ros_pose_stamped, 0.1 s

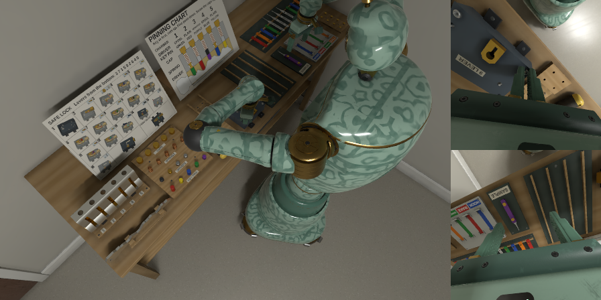R 370 -306 1048, 0 0 -100, 17 99 0, 83. L 345 65 917, 0 0 -100, -50 87 0, 7. Base. Camera 28 653 1950, 25 -37 -89, -78 -63 4
right_pose: {position: {x: 0.3700, y: -0.3055, z: 1.0477}, orientation: {x: -0.086, y: -0.996, z: 0.001, w: 0.001}}
right_gripper: {position: 0.0829}
left_pose: {position: {x: 0.3450, y: 0.0653, z: 0.9167}, orientation: {x: 0.259, y: -0.966, z: 0.001, w: 0.001}}
left_gripper: {position: 0.0073}
base: {forward: 0.0000, left: 0.0000, turn_left: 0.000}

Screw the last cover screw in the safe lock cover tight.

left_pose: {position: {x: 0.3445, y: 0.0655, z: 0.9163}, orientation: {x: 0.200, y: -0.980, z: 0.001, w: 0.001}}
left_gripper: {position: 0.0000}
